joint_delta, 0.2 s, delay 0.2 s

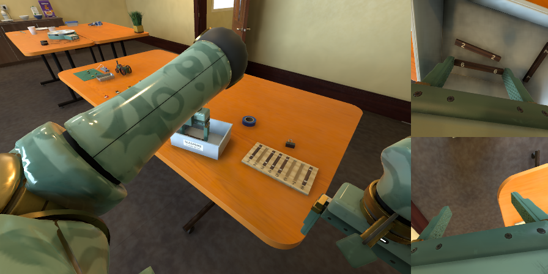R joints 117 14 -94 108 -113 104 -119, 438 -2 887, 0 -1 -100, 0 100 -1, 110. L joints 124 3 128 80 43 67 -62, 534 510 780, 0 1 -100, 43 -90 -1, 89. Torso joints 181. Camera 198 65 1223, 52 58 -63, 75 -66 0

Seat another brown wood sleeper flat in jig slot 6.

L547381442549489584664496
